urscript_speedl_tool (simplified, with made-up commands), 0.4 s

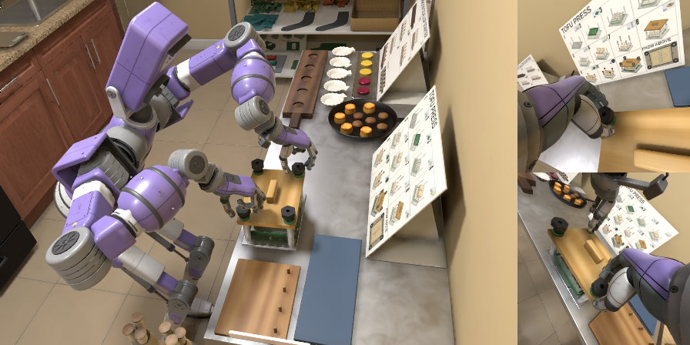R -121 805 798, 1 100 -1, 96 -1 28, 44, tips 15 17 124, 23 76 125, 6 76 126, -10 40 66. L 28 805 949, 0 100 -1, -96 0 -28, 43, tips 15 -18 125, 24 -76 126, 7 -76 125, -10 -40 66. Base. Camera 936, -7 65 76, 99 10 0

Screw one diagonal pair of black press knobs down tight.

right: speedl(in_tool([0.000, -0.001, 0.000, 0.00, 0.00, -0.04]), a=5)
right: rq_move(153)
right: set_thumb([0.000, 0.009, 0.000])
right: set_index([0.000, -0.008, 0.000])
right: set_middle([0.000, -0.010, 0.000])
right: set_ring([0.000, 0.000, 0.000])
left: speedl(in_tool([0.000, 0.001, -0.001, 0.01, 0.00, -0.01]), a=5)
left: rq_move(154)
left: set_thumb([0.000, -0.009, 0.000])
left: set_index([0.000, 0.011, 0.000])
left: set_middle([0.000, 0.008, 0.000])
left: set_ring([0.000, 0.000, 0.000])
set_base([0.000, 0.000, 0.000])
